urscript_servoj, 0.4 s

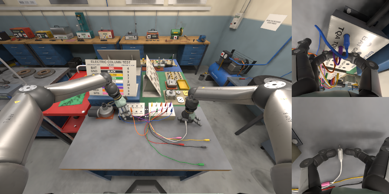R joints 92 37 -126 84 -60 1 -124, 554 -318 2, -1 -11 -99, -15 -98 11, 17, tips 0 -18 129, 23 103 129, 0 17 131, -23 102 129. L joints 85 33 -99 76 -66 9 -30, 618 150 81, 2 -28 -96, 96 26 -6, 6, tips 0 12 128, 23 -78 145, 0 -11 131, -23 -77 145. Torso joints 860. Base. Head 0 44. Camera 139 0 690, 72 0 -70, 0 -100 0
servoj([1.6132, 0.6472, -2.2048, 1.4695, -1.0522, 0.0233, -2.1568]) # right
rq_move(221) # right
set_thumb([0.000, -0.018, 0.129]) # right
set_index([0.023, 0.103, 0.129]) # right
set_middle([0.000, 0.017, 0.131]) # right
set_ring([-0.023, 0.102, 0.129]) # right
servoj([1.4800, 0.5679, -1.7192, 1.3246, -1.1444, 0.1627, -0.5226]) # left
rq_move(244) # left
set_thumb([0.000, 0.012, 0.128]) # left
set_index([0.023, -0.078, 0.145]) # left
set_middle([0.000, -0.011, 0.131]) # left
set_ring([-0.023, -0.077, 0.145]) # left
set_torso([0.860])
set_base([0.000, 0.000, 0.0000])
set_head([-0.0010, 0.7682])

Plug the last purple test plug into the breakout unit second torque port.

servoj([1.6119, 0.6457, -2.2052, 1.4680, -1.0523, 0.0227, -2.1561]) # right
rq_move(217) # right
set_thumb([0.000, -0.020, 0.130]) # right
set_ring([-0.023, 0.102, 0.130]) # right
servoj([1.4698, 0.5675, -1.7211, 1.3221, -1.1339, 0.1560, -0.5275]) # left
rq_move(255) # left
set_thumb([0.000, -0.005, 0.116]) # left
set_middle([0.000, 0.018, 0.108]) # left
set_base([0.000, 0.000, 0.0002])
set_head([-0.0029, 0.7686])
